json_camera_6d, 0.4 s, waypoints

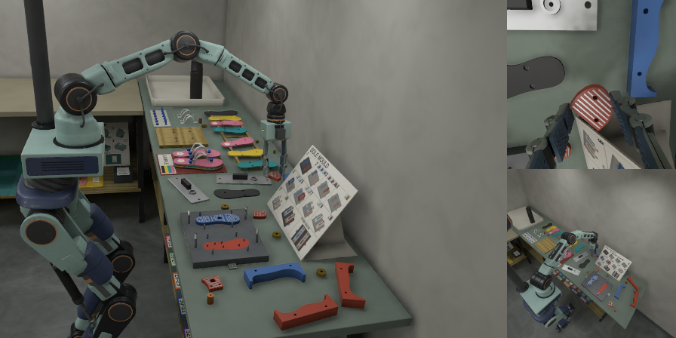R 75 6 1743, -2 95 30, 93 -9 35, 50. Base. Camera 1559, 8 -91 -41
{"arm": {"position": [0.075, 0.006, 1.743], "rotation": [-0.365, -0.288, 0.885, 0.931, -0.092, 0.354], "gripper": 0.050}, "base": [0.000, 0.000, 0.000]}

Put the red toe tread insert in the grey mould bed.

{"arm": {"position": [0.062, -0.026, 1.668], "rotation": [-0.276, -0.297, 0.914, 0.960, -0.053, 0.273], "gripper": 0.040}, "base": [0.000, 0.000, 0.000]}
